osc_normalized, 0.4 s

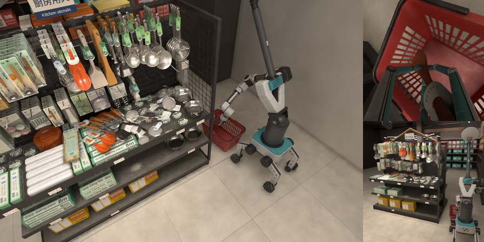R 575 78 212, 45 -1 -89, -89 0 -45, 3, tips 0 -11 198, 5 5 197, -4 5 197. Base. Camera -515 1330 1910, 58 -40 -71, -61 -79 -5

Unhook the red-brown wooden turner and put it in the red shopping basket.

[0.039, 0.006, -0.477, -0.007, 0.058, -0.002, 1.00, 0.000, 0.000, 0.000, 0.000, 0.000, 0.000, 0.000, 0.000, 0.000, 0.000, 0.000, 0.000]
